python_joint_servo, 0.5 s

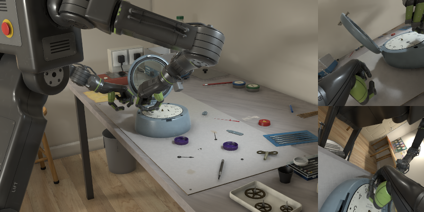R joints 57 53 -87 100 114 -55 -110, 366 -138 78, 20 27 -94, -65 76 8, 0, tips 17 39 107, 19 51 108, 6 44 68, -10 41 61, -22 40 55. L joints 49 41 -97 99 -13 -25 92, 449 45 26, 16 -34 -93, -83 47 -31, 3, tips 17 -34 107, 18 -60 107, 6 -43 74, -10 -40 66, -21 -39 59. Torso joints 469. Base. Camera -638 -989 554, 74 59 -33, 61 -79 -4
right.servo_j([1.000, 0.922, -1.521, 1.737, 1.992, -0.953, -1.913])
right.gripper.move(0.000)
right.move_thumb(0.017, 0.039, 0.107)
right.move_index(0.019, 0.051, 0.108)
right.move_middle(0.006, 0.044, 0.068)
right.move_ring(-0.010, 0.041, 0.061)
right.move_little(-0.022, 0.040, 0.055)
left.servo_j([0.863, 0.707, -1.686, 1.727, -0.224, -0.444, 1.609])
left.gripper.move(0.003)
left.move_thumb(0.017, -0.034, 0.107)
left.move_index(0.018, -0.060, 0.107)
left.move_middle(0.006, -0.043, 0.074)
left.move_ring(-0.010, -0.040, 0.066)
left.move_little(-0.021, -0.039, 0.059)
torso.move(0.469)
base.move(0.000, 0.000, 0.000)

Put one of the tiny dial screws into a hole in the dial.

right.servo_j([1.053, 0.931, -1.574, 1.760, 1.916, -0.869, -1.484])
right.move_thumb(0.018, 0.042, 0.105)
right.move_index(0.020, 0.049, 0.107)
right.move_middle(0.006, 0.044, 0.069)
right.move_little(-0.021, 0.040, 0.056)
left.servo_j([0.862, 0.707, -1.685, 1.725, -0.226, -0.443, 1.610])
left.move_middle(0.006, -0.043, 0.073)
